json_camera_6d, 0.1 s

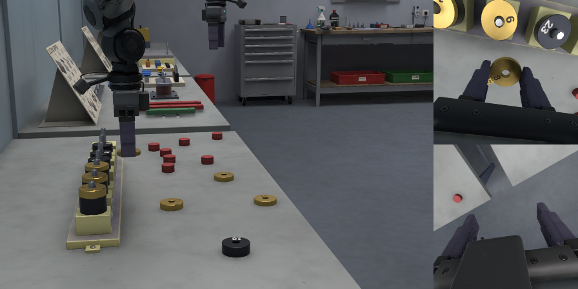R 0 -327 2065, 1 97 22, 20 -22 95, 94. L -181 7 1287, 2 97 23, -14 -22 97, 47. Base. Camera 415, -1 -97 -22
{"right": {"position": [0.000, -0.327, 2.065], "rotation": [-0.980, -0.035, 0.198, 0.200, -0.222, 0.954], "gripper": 0.094}, "left": {"position": [-0.181, 0.007, 1.287], "rotation": [-0.990, 0.047, -0.132, -0.139, -0.222, 0.965], "gripper": 0.047}, "base": [0.000, 0.000, 0.000]}

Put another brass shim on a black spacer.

{"right": {"position": [0.000, -0.328, 2.065], "rotation": [-0.980, -0.035, 0.198, 0.200, -0.221, 0.954], "gripper": 0.094}, "left": {"position": [-0.221, -0.009, 1.313], "rotation": [-0.990, 0.043, -0.133, -0.139, -0.222, 0.965], "gripper": 0.037}, "base": [0.000, 0.000, 0.000]}
